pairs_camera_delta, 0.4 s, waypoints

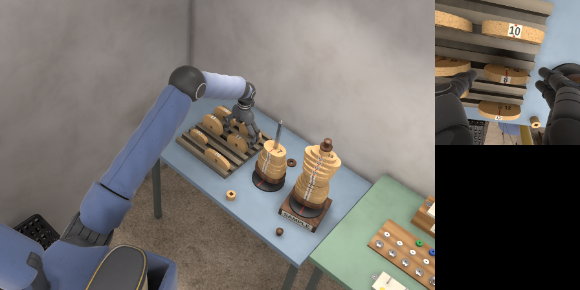R 104 -47 2165, -6 68 73, 80 48 -37, 124, tips 0 -74 177, 15 73 178, -15 73 178. Base. Camera 1645, 7 -68 -73

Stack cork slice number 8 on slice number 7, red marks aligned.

position x=-4 y=+32 z=+34 rotation rx=+0.1 ry=+0.1 rz=-0.1 grip=-1 thumb thumb_x=+0 thumb_y=+1 thumb_z=+1 index index_x=+0 index_y=-1 index_z=+0 middle middle_x=+0 middle_y=+0 middle_z=+0 | base forward=+0 left=+0 turn_left=+0.0
